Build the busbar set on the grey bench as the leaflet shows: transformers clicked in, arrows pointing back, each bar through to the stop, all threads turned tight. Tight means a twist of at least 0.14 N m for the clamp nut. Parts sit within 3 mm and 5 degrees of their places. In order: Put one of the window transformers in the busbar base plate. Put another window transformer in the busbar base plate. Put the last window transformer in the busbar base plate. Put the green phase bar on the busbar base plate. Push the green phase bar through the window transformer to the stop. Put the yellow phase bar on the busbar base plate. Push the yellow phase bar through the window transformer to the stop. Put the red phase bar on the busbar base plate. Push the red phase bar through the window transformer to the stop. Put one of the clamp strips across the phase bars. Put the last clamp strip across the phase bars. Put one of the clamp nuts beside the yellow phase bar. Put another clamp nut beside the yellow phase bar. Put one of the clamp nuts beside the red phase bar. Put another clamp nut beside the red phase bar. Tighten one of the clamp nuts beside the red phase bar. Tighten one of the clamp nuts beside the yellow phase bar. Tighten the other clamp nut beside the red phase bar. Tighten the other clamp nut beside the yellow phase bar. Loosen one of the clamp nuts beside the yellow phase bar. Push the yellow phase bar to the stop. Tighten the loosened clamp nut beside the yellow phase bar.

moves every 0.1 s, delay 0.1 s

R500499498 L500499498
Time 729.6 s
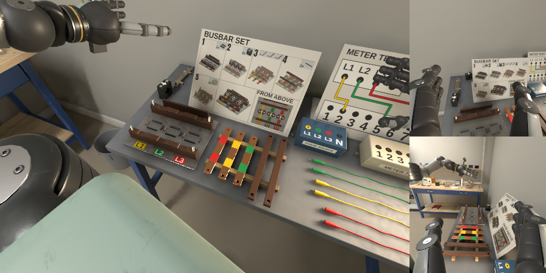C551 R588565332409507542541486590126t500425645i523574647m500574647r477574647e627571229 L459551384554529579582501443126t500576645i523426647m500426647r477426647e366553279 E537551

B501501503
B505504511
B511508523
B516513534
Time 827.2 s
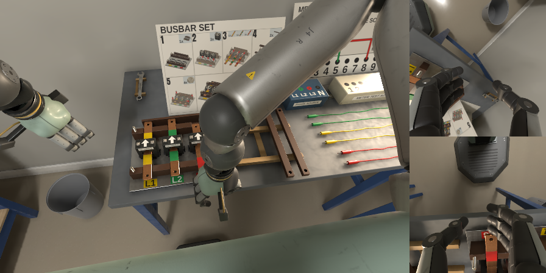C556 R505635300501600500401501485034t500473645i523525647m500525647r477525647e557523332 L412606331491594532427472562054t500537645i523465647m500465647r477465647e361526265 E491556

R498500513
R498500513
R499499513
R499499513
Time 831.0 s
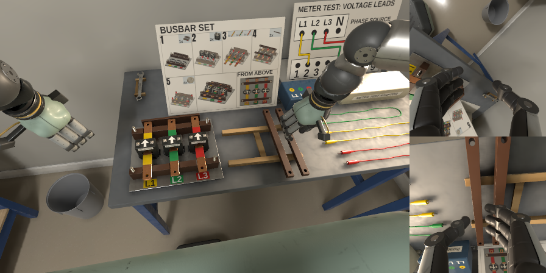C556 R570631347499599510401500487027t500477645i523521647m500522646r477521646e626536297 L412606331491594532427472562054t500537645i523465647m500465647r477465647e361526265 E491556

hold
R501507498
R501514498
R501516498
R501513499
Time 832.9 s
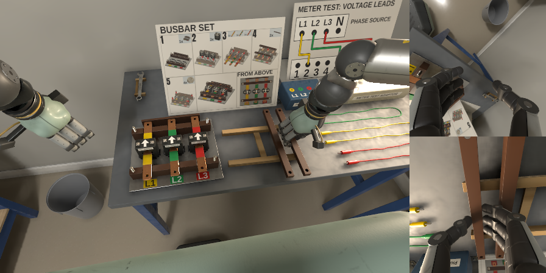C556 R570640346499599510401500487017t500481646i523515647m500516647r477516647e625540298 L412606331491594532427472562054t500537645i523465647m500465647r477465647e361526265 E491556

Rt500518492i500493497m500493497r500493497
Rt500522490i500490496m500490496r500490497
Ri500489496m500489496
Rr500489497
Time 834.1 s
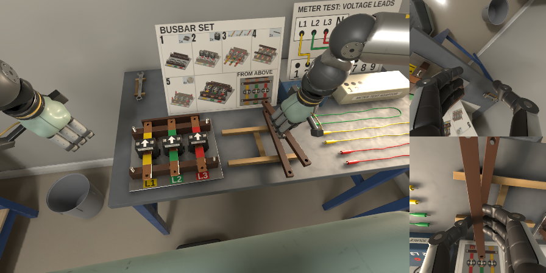C556 R558627348496599510406500465015t500483644i523515647m500516646r477516646e620533304 L412606331491594532427472562054t500537645i523465647m500465647r477465647e361526266 E491556

R440492504500473501500
R438494504501473501500e451488533
R437494504501473501500e448487530
R439494504500473501500e447491526
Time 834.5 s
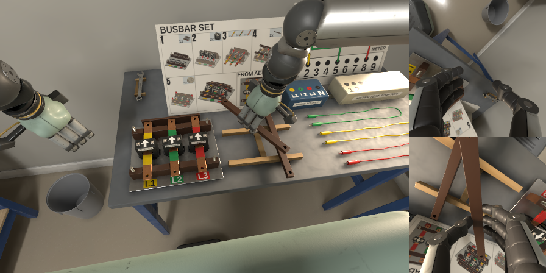C556 R531623350492599507428500431015t500483644i523515647m500516646r477516647e602527318 L412606331491594532427472562054t500537645i523465647m500465647r477465647e361526265 E491556

R438494504500473501500e446494523
R438494505501473501500e444495519
R439494505501473501500e442496515
R440495504500473501500e442496510
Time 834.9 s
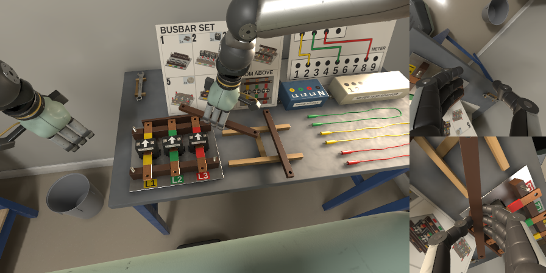C556 R504621352490599504462499408015t500483644i523515647m500516646r477516647e579524328 L412606331491594532426472562054t500537645i523465647m500465647r477465647e361526265 E491556

R440495504500473501500
R446501504501475501500
R455507503501478501500
R471512502501485501500
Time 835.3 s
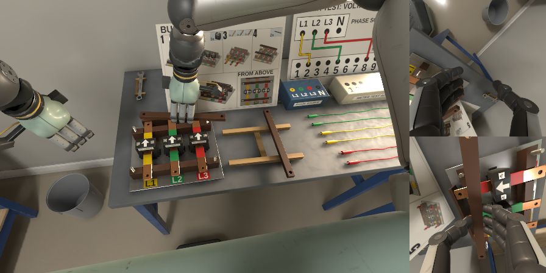C556 R476620355489599498505499400015t500483644i523515647m500516646r477516647e549523331 L412606331491594532426472562054t500537645i523465647m500465647r477465647e362526265 E491556

R485512501501491501500
R495508500
hold
hold
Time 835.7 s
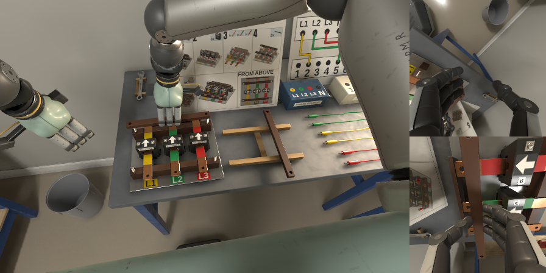C556 R470625355488599497517499401015t500483644i523515647m500516646r477516647e544526332 L412606331491594532426472562054t500537645i523465647m500465647r477465647e362526265 E491556

hold
hold
hold
R503499499
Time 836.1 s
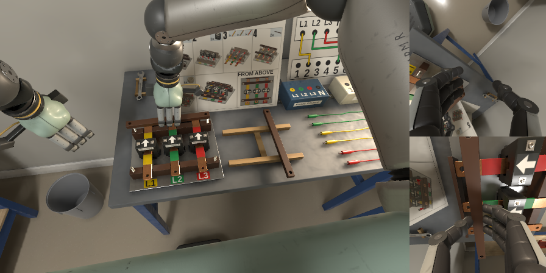C556 R469625355488599498516500401015t500483644i523515647m500516646r477516647e544526332 L412606331491594532426472562054t500537645i523465647m500465647r477465647e362526265 E491556

hold
hold
hold
R502498499
R504499500498501500500
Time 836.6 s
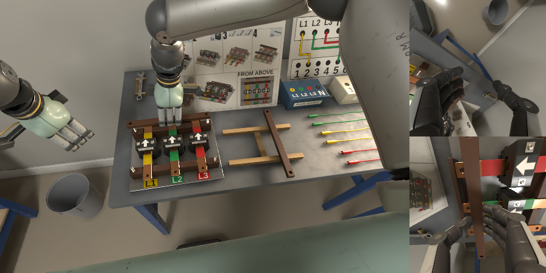C556 R470625355488599498516500401015t500483644i523515647m500516646r477516647e545526332 L412606331491594532426472562054t500537645i523465647m500465647r477465647e362526265 E491556

R505500500496502500500
R504501500
R502502500
R501503499
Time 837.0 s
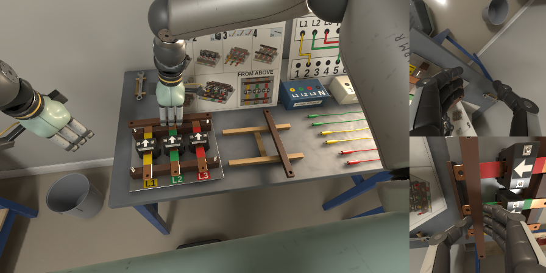C556 R471625356488599494515496401015t500483644i523515647m500516646r477516647e545526332 L412606331491594532426472562054t500537645i523465647m500465647r477465647e362526265 E491556

R501503498
R502504499
R502504499
R501504500
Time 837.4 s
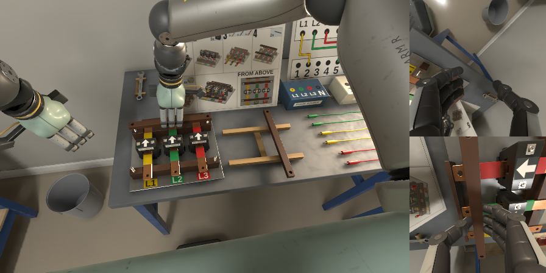C556 R471627356488599494515496401015t500483644i523515647m500516646r477516647e545528332 L412606331491594532426472562054t500537645i523465647m500465647r477465647e362526265 E491556

R501505499
R501505499
R501504499
R501504499
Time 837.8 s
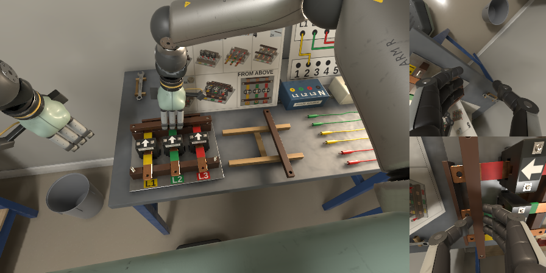C556 R471630356488599494514496401015t500483644i523515647m500516646r477516647e545529333 L412606331491594532426472562054t500537645i523465647m500465647r477465647e362526265 E491556

R501504499
R501503499t500519492r500489496
R501502499
hold
